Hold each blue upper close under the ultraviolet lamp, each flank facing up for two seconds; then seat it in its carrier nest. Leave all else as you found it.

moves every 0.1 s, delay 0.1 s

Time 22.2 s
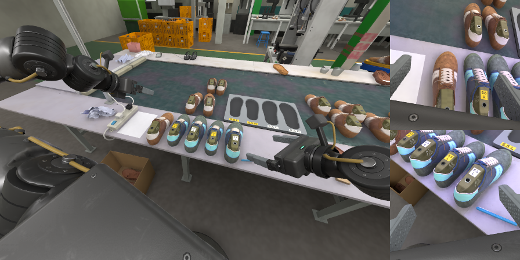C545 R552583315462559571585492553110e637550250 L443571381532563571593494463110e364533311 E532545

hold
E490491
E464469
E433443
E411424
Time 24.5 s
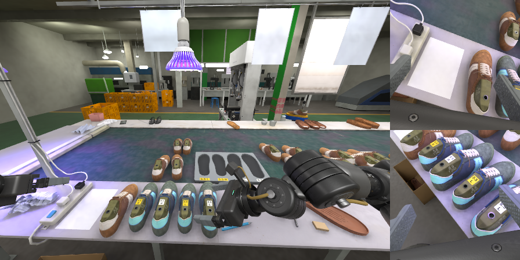C522 R508592327434559546552493585110e615559304 L380579336497563578599494509110e343541240 E505522

R500500500 B515501576
B514501574
B513501570
B512501564
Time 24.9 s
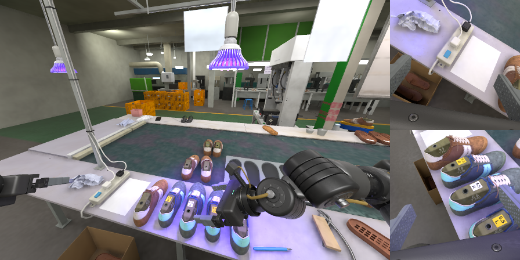C522 R508592327434560545552493585110e616559304 L380579336497563578599494509110e343541240 E505522

B511501555
B509500546
L501500500 B507500534
L502500500 B504500521
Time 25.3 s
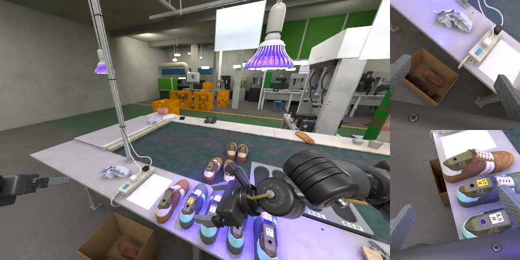C522 R508592327434560546552493585110e614559306 L380579336497563578599494509110e343541238 E505522

R502499499 B502500509
L502499501
hold
hold
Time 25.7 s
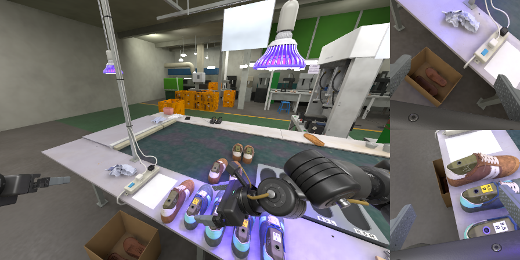C522 R508591327434559546552492585110e613559308 L381579336497563578599494509110e342541238 E505522

hold
hold
hold
hold
E491501
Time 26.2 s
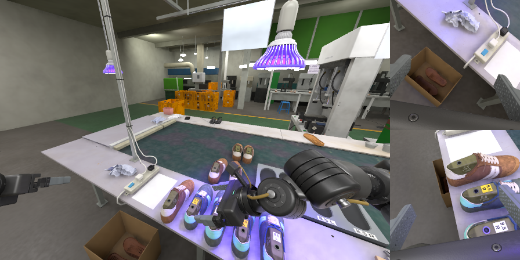C522 R508591327434560546552492585110e613559308 L381579336497563578599494509110e342541238 E505522

E467504
E436509
E411512
E404513
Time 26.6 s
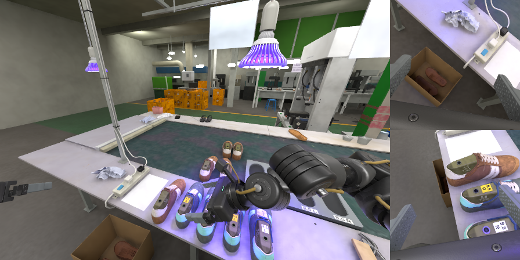C523 R497591327429560538542492591110e604558320 L369579322488563577598494520110e342541220 E499523

E418511
E448508
hold
hold
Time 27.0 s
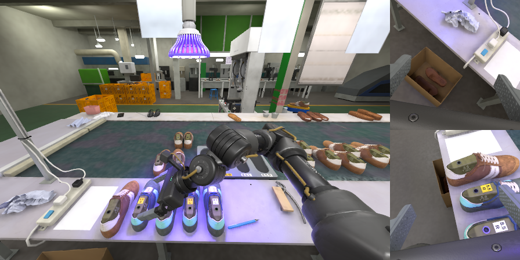C525 R462590320420559510507492599110e564557351 L344578270461563568584494553110e355540165 E478526

hold
hold
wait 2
R498500501499502500474
R496500502499504499500
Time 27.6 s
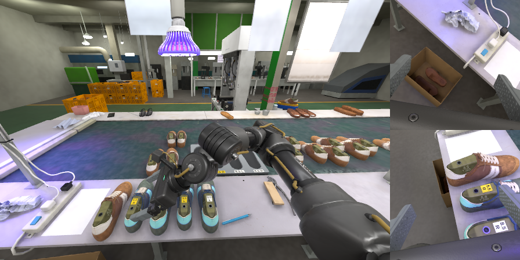C526 R459590319420560508504492600110e560557353 L343578266459563567583494556110e357540161 E476526

R493501504498507498500
R490501506497510497500
R487502508496514497500e471472496
R486503509495517496500e468462493
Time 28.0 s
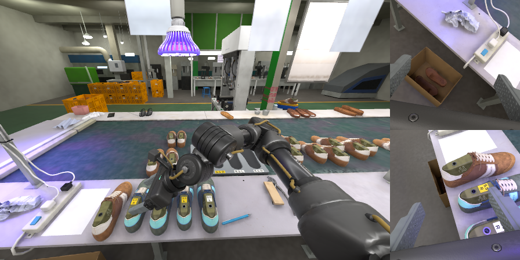C526 R456590321422562513513495599084e554553353 L343578266459563567583494556110e357540161 E476526

R487504510494517496500e468460489
R488504510494517495500e469461487
R489504511494517495500e471462485
R491505511495518496500e471465483
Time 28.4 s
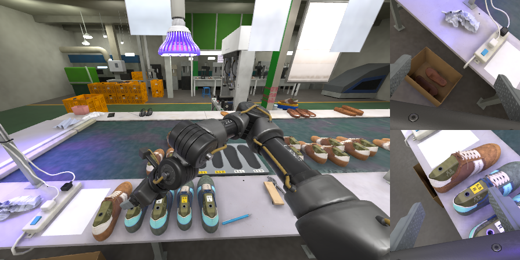C526 R451592325431568526537502593084e542538350 L343578266459563567583494556110e357540161 E476526

R492506511495518496500e471467481
R492506510494517495500e473471481
R493506511494517495500e474473480
R494507511494518495500e475478480
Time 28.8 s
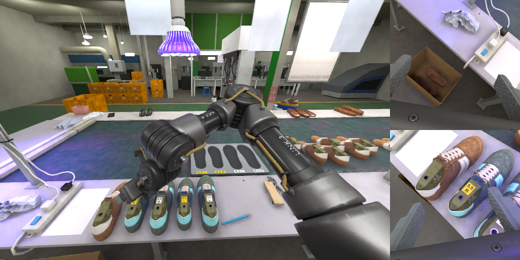C526 R447594330443574536559506581084e530525343 L343578266459563567583494556110e357540161 E476526

R495507510495518496500e476485482
R495507510495517496500e477488483
R496507510495517496500e478489483
R497508511494517495500e479494486
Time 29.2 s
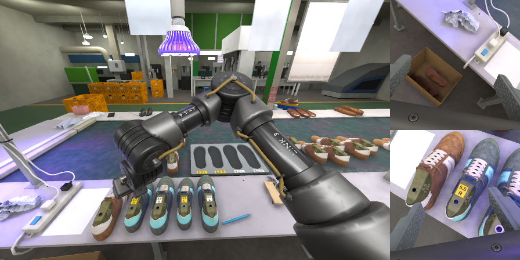C526 R445597334458580542577508563084e520518335 L343578266459563567583494556110e357540161 E476526

R497508510494517495500e479500488
R497508510494517496500e480499487
R497509510494518496500e480497485
R498508510495518496500e480500486
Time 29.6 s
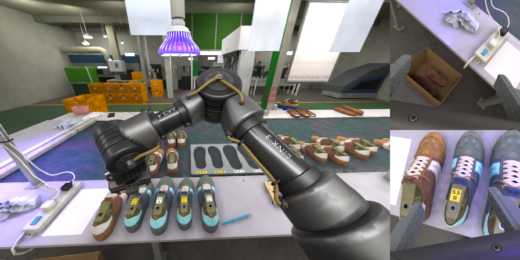C526 R443601338474586543591507541084e512516330 L343578266459563567583494556110e357540161 E476526

R498508509495517496500e480502487
R499508509494516496500e481501486
R499507509495515496500
R499506507496513497500
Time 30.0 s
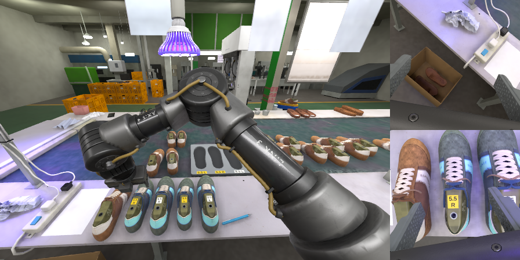C526 R443604342490591541599504517084e504516324 L343578266459563567583494556110e357540161 E476526

R500504505497509498500
R500503504498505498500
hold
R500501500500501500500
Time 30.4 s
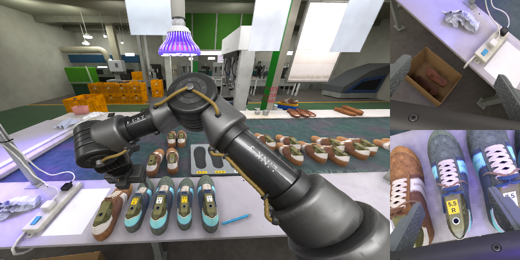C526 R442606345499593537600500503084e500519322 L343578266459563567583494556110e357540161 E476526

hold
hold
hold
R499504500
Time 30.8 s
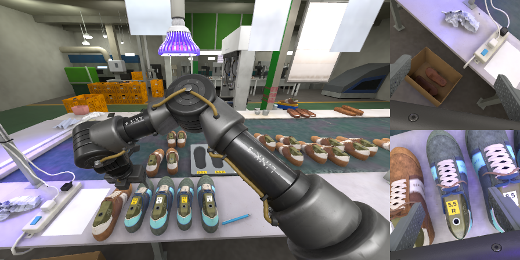C526 R442607345499593537600500502084e499519322 L343578266459563567583494556110e357540161 E476526

R497509501501499500500
R495519502502499500500
R493527503502499500500
R494534503502499500500
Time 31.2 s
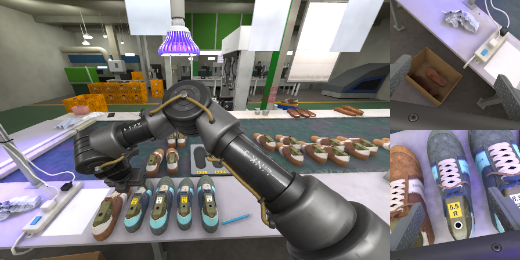C526 R441612345499592538600500503084e497522322 L343578266459563567583494556110e357540161 E476526

R495537504
R497534503
R499529503
R500522502
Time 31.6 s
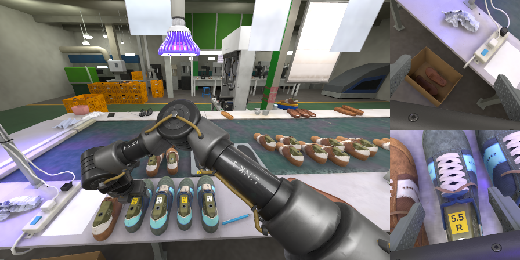C526 R439626347499592540600500504084e493533323 L343578266459563567583494556110e357540161 E476526

R500517502
R500514502
R500513501
R500511501e500513504
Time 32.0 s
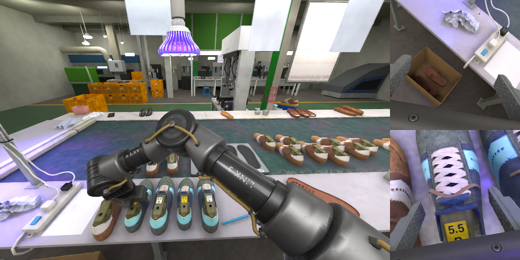C526 R439633348499592540600500504084e492538324 L343578266459563567583494556110e357540161 E476526

R500510501e500513504
R501507502
R501504501501500500460
R500502500501500500460
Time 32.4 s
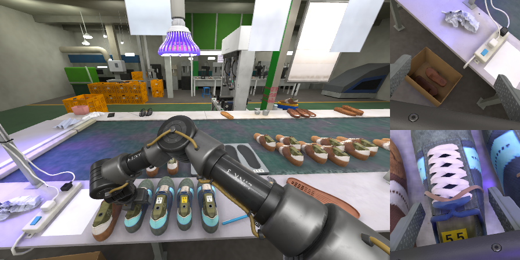C526 R439637348499592540600500504084e492543325 L343578266459563567583494556110e357540161 E476526

R500502499500500500460
R499501500500500501460
R500501500500500501490
R500501500499500500490
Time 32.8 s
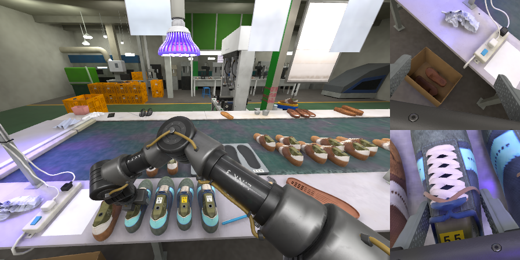C526 R439638348499591541600500503062e491544325 L343578266459563567583494556110e357540161 E476526

R500501500499500500490
R500501500500500500490
R500501500500500500490
R500501500500500500490
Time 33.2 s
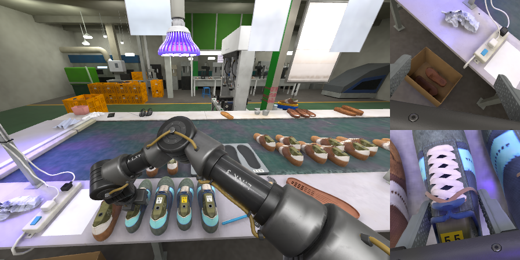C526 R439638348499591541600500503058e491544325 L343578266459563567583494556110e357540161 E476526

R500501500500500500490
R500501500500500500490
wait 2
R500495500
R500488500
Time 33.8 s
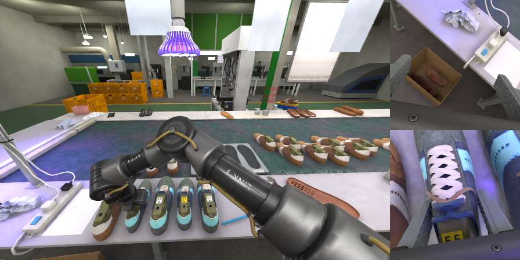C526 R439638348499591541600500503056e491544325 L343578266459563567583494556110e357540161 E476526

R500475501
R501464500500500501500
R503455502501500503500
R506453505501501506500
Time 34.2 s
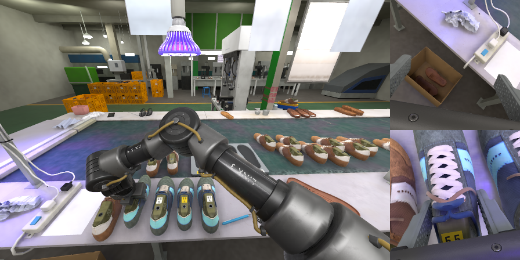C526 R439627348498592540600501504056e493538325 L343578266459563567583494556110e357540161 E476526

R509456510501502510500
R513461515502503514500
R516464517503503517500
R518465517503503519500e553480522
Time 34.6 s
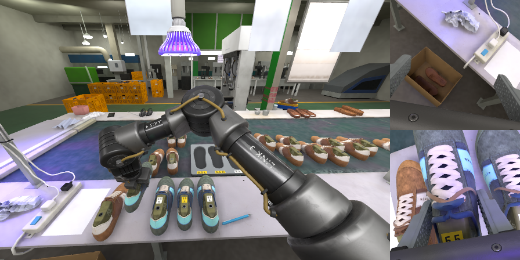C526 R443610353485589543599517501056e506526331 L343578266460563567583494556110e357540161 E476526

R519465517502503519500e555483520
R518464516502503520500e555487517
R518464515502504520500
R519463514503504520500
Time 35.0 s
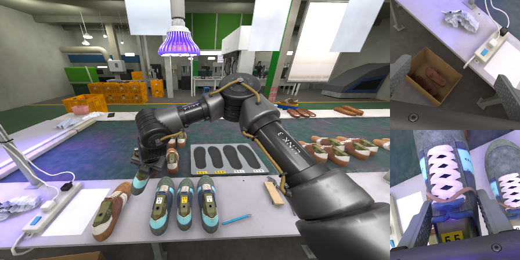C526 R450596360463580547590543498056e528519339 L343578266460563567583494556110e357540161 E476526

R520462513503503519500
R520461511503503519500
R520459510503503519500
R520459508502503519500e551502501
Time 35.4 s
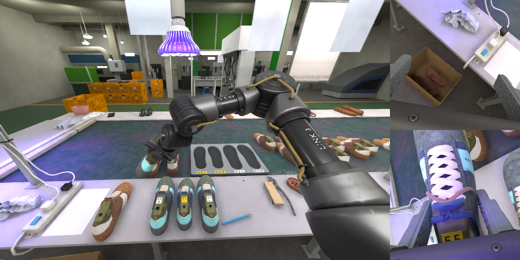C526 R458581365445565552575566496056e551518343 L343578266460563567583494556110e357540160 E476526

R520458507502504520500e549502498
R521457505503504520500e547503496
R522456503503503520500e545506495
R522455501503503520500e543507494
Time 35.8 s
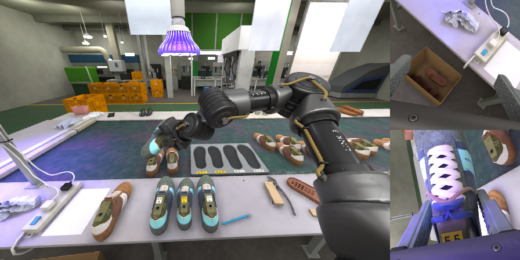C526 R467564368432546557553585495056e571519343 L343578266460563567583494556110e357540161 E476526

R523453500503503520500e540506491
R523451497503503520500
R524449494503503520500
R524449491503503519500
